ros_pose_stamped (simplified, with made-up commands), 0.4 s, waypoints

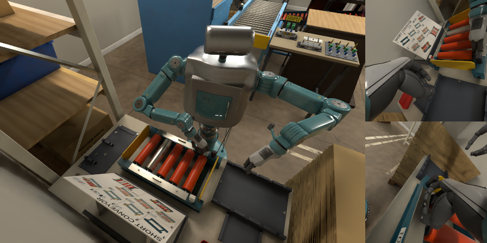R 362 -6 73, 1 1 -100, 34 94 1, 6, tips 13 32 106, 24 61 108, 6 45 71. L 479 241 247, 0 -1 -100, -71 70 -1, 20, tips 15 -29 125, 21 -64 125, 4 -64 125. Base. Camera 897 58 941, -62 -20 -76, -31 95 1
right_pose: {position: {x: 0.3624, y: -0.0059, z: 0.0730}, orientation: {x: 0.172, y: 0.985, z: 0.006, w: 0.004}}
right_gripper: {position: 0.0057}
right_thumb: {thumb_x: 0.0128, thumb_y: 0.0321, thumb_z: 0.1059}
right_index: {index_x: 0.0237, index_y: 0.0610, index_z: 0.1083}
right_middle: {middle_x: 0.0064, middle_y: 0.0448, middle_z: 0.0710}
left_pose: {position: {x: 0.4790, y: 0.2406, z: 0.2473}, orientation: {x: 0.384, y: -0.923, z: 0.004, w: 0.000}}
left_gripper: {position: 0.0200}
left_thumb: {thumb_x: 0.0149, thumb_y: -0.0291, thumb_z: 0.1247}
left_index: {index_x: 0.0213, index_y: -0.0639, index_z: 0.1251}
left_middle: {middle_x: 0.0040, middle_y: -0.0643, middle_z: 0.1254}
base: {forward: 0.0000, left: 0.0000, turn_left: 0.000}

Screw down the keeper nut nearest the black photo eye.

right_pose: {position: {x: 0.3626, y: -0.0060, z: 0.0731}, orientation: {x: 0.174, y: 0.985, z: 0.004, w: -0.001}}
right_gripper: {position: 0.0000}
right_thumb: {thumb_x: 0.0121, thumb_y: 0.0405, thumb_z: 0.1048}
right_index: {index_x: 0.0244, index_y: 0.0512, index_z: 0.1059}
right_middle: {middle_x: 0.0064, middle_y: 0.0448, middle_z: 0.0703}
left_gripper: {position: 0.0206}
left_thumb: {thumb_x: 0.0148, thumb_y: -0.0286, thumb_z: 0.1243}
left_index: {index_x: 0.0213, index_y: -0.0638, index_z: 0.1251}
left_middle: {middle_x: 0.0040, middle_y: -0.0642, middle_z: 0.1254}
base: {forward: 0.0000, left: 0.0006, turn_left: 0.000}
